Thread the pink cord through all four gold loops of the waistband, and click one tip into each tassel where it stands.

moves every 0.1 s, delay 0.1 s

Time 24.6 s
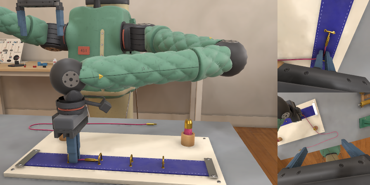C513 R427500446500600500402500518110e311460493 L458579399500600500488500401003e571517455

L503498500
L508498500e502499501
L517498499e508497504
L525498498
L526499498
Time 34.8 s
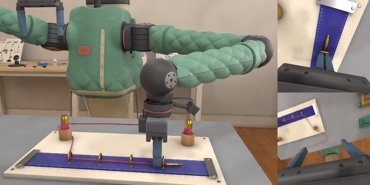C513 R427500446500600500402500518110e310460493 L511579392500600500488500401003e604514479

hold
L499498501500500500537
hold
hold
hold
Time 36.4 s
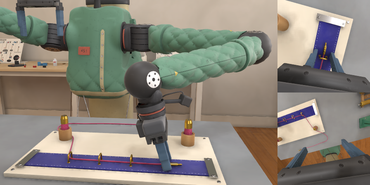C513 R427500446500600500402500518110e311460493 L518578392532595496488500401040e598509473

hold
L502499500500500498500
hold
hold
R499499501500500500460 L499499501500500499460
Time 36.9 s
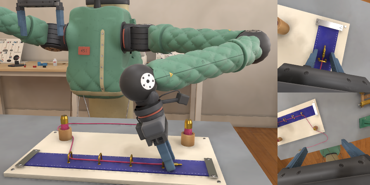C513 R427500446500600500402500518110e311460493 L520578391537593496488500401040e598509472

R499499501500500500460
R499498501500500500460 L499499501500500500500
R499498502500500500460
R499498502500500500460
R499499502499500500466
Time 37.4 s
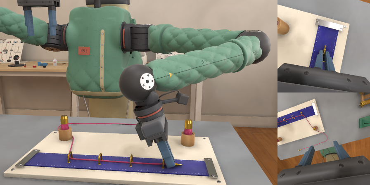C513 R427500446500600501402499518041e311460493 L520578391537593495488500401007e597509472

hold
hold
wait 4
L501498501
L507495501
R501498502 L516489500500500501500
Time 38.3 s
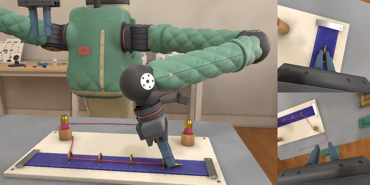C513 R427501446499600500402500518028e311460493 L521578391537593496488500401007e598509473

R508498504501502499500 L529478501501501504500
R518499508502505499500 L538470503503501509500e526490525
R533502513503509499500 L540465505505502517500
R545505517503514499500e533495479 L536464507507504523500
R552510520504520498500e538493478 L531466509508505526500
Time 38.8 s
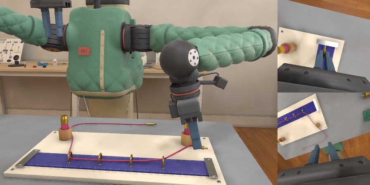C513 R440502451501600504405500531028e320458488 L539563393515599502484504401007e613504489

R556514522506524497500e541497477 L527466510508505527500
R556518521507527496500e540503478 L524468512508505527500
R555520520506528495500e538505480 L521468514508505527500
R552523519505528494500e534507482 L517470517508505526500
R552525519505529493500e533508483 L514470521509505527500
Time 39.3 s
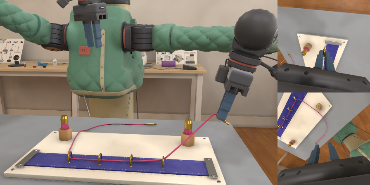C513 R470513462512599512431500573028e340456478 L552547400466593517471507404007e624504505

R549527517504529493500 L507475524509505526500
R547531517504529493500 L500479527509504526500
R547536516503528492500 L491485529509505527500
R545541514502527492500 L484493529508505527500
R541546512501525492500e535509488 L475502529508505527500
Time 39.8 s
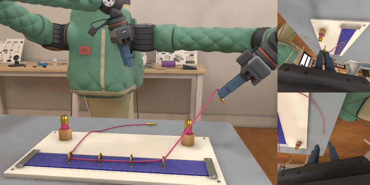C513 R496531470529595507477500597028e356459471 L551538413430563534460504408007e630506515

R535548511500522493500 L470510528508504526500
R526550509500516495500 L467519525506503519500
R517548506499510497500 L471524520503502509500
R509537504499505498500 L479521513502501503500
R503523502 L489514506
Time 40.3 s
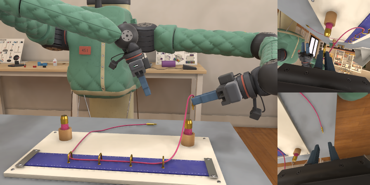C513 R510556474537593499503500600028e370464467 L537548424417537542455500411007e631511518

R500511502 L496507503
hold
R499499501
hold
hold
hold
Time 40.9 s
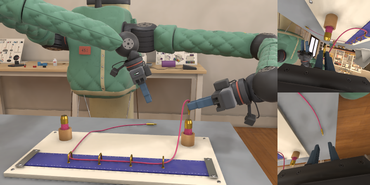C513 R510559474537593499503500600028e370466466 L536550425417537542455501411007e631511518

hold
L498498500
hold
L499498501
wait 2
R500507501 L500502501499500500500
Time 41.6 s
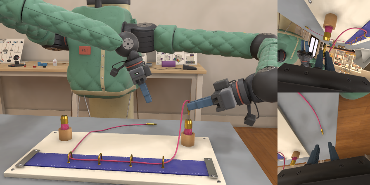C513 R510559474537593499503500600028e370466466 L536550425417537542455501411007e630512517

R500517501e506514495 L500507502
R500528500e509519494 L500509502
R500534500500500499500e508525493 L499508501
R500537501e509527493 L499507501
R500534501e510524494 L499506501
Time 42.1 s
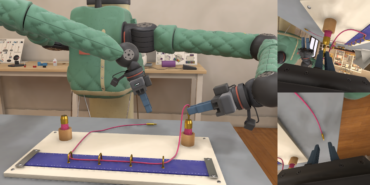C513 R510573473538593499503500600028e373475464 L536555425417537542455500411007e630512517

R500522501 L499507501
R499513502 L499508502
R499504501
L499503501
hold
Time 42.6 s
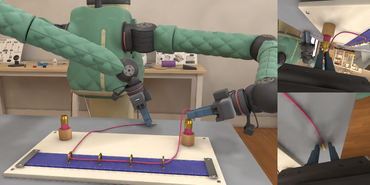C513 R510582474538593499503500600028e375479463 L536557425417537542455500411007e630513517

hold
L500499501500500500500
hold
L499499501
hold
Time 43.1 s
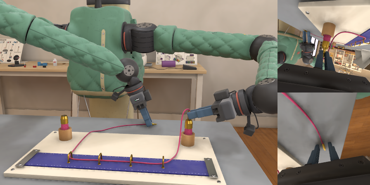C513 R510582473538593499503500600028e375479463 L536557425417536542455500411007e630513517

L499498501500500500500
hold
hold
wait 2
R499499501500500500472 L499498502500500500533
hold
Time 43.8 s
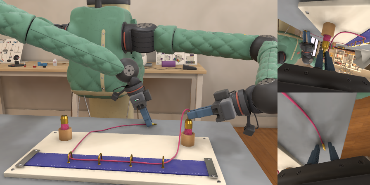C513 R510582474538593499503500600028e375479463 L536557425417536542455500411010e630513517

L500498501
hold
hold
hold
R499494501 L502499500499500499500
R498485500 L507501497499500498500
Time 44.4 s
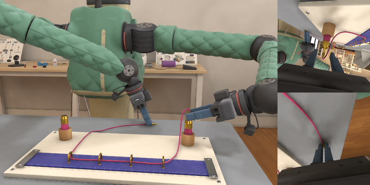C513 R510582473538593499503500600007e374478463 L536557425417536542455500411040e630513517

R493472498500502501500 L515498493
R485461495500506504500 L524492488
R480459494501512507500e495464510 L530484486499500500500
R478465494502519511500e505460511 L530476486
R480473496503523514500 L525469488
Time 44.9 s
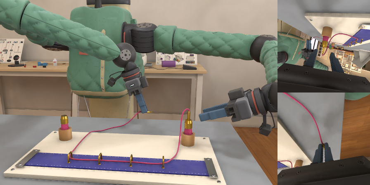C513 R503565471531595496516499599007e371462468 L548553419417537542455499411040e630513516

R481478496504525515500 L519465490
R483481496506525514500 L512469494
R484483496507525513500 L506476497
R484485496508525512500 L502485500
R485486495509525511500
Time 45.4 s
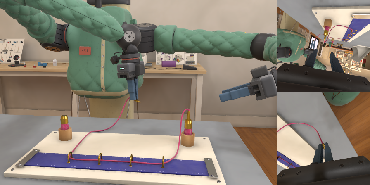C513 R494555468503600498558500581007e377448472 L556539415417538542455499411040e630511516

R486487494510525510500
R486488494511525510500 L499498501
R487489494512524509500e504505497
R487489493513524507500e500509496
R487490493513524505500e494512495
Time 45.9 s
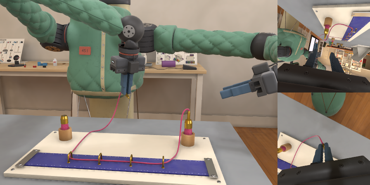C513 R487549464489597521589500546007e376448472 L556538415417537542455499411040e630510516

R486491492513525504500
R486491492514525504500
R486492491514525502500
R486492490514524500500
R485493490515525499500
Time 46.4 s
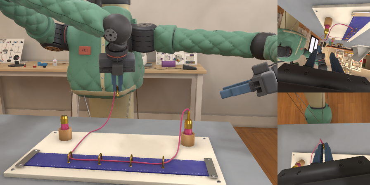C513 R480545459500588548600500501007e365454471 L556538415417537542455499411040e630510516

R484493489515525498500
R482494489514525497500
R482494489513524495500
R481494488513525494500
R479495487513525492500e458526508
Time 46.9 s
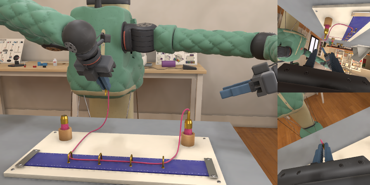C513 R472542453530572563590500456007e344465473 L556538415417538542455499411040e630510516

R478496487512525491500
R477497487511525491500
R474497487510525490500
R471500486509525488500
R467502484508525487500
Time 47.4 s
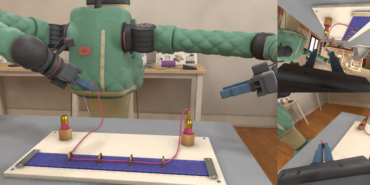C513 R459541445568551552560500420007e315478484 L556538415417537542455499411040e630511516

R465507484506520490500
R463515483503512494500
R472518487
R484518492500501499500
R495511498
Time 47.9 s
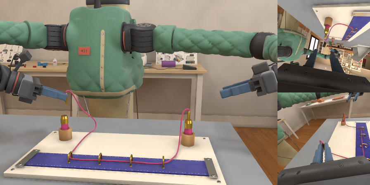C513 R443548437585538537539500408007e301491493 L556538415417538542455499411040e630511516

hold
hold
hold
R499499501
hold
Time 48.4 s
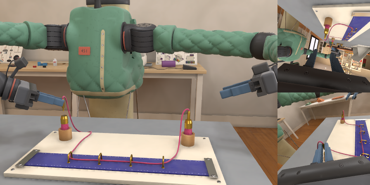C513 R442550436585537536539500408007e300492493 L556538415417538542455499411040e630511516

hold
hold
hold
hold
hold
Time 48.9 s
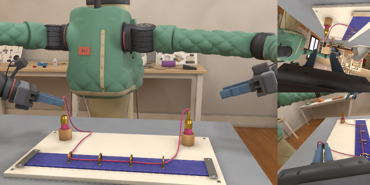C513 R442550436585537536539500408007e300492493 L556538415417537542455499411040e630511516

hold
hold
hold
hold
hold
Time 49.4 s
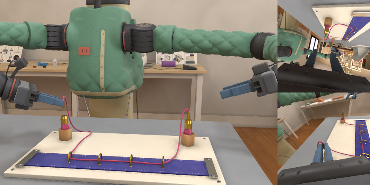C513 R442550436585537536539500408007e300492493 L556538415417537542455499411040e630511516

hold
hold
hold
hold
hold
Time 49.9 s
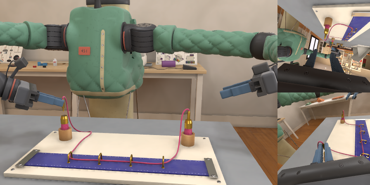C513 R442550436585537536539500408007e300492493 L556538415417537542455499411040e630511516

R499503501
R499507502
R499508502
R499507501
R500507501
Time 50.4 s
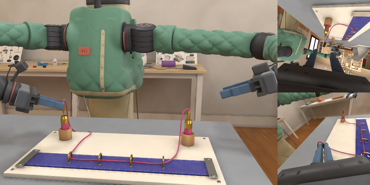C513 R442554436585537536539500408007e301494492 L556538415417537542455499411040e630511516

R500507501
R499508501
R499509501
R500507502
hold
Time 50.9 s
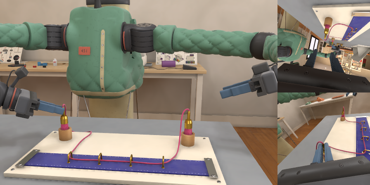C513 R442557436586537536539500408007e301497492 L556538415417538542455499411040e630511516

hold
hold
hold
R499499501500500500500
hold
hold
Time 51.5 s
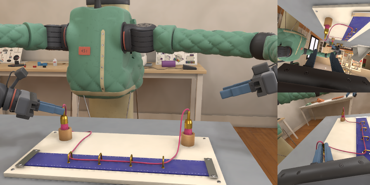C513 R442557436586536537539500408007e301498492 L556538415417537542455499411040e630511516

hold
R499498501500500500500
R499498501
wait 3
R500498502500500500533
hold
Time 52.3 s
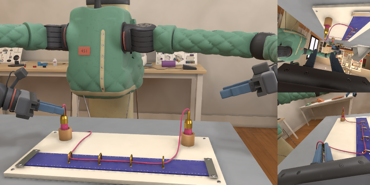C513 R442557436586536537539500408007e301497492 L556538415417537542455499411040e630511516

R499499501
hold
hold
hold
R497499500499500501500
R491501498499500502500
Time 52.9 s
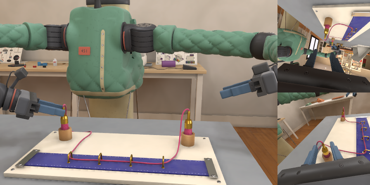C513 R442557436586536537539500408040e300497492 L556538415417537542455499411040e630511516

R482499494
R472493490
R468484488
R468476488
R473470490
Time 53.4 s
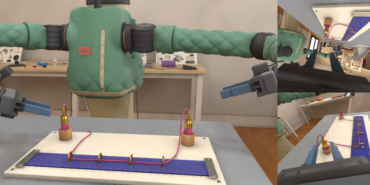C513 R429553431585538536539500408040e295494497 L556538415417538542455499411040e630511516

R479466492
R486468495
R492476498
R496485500
R498494501
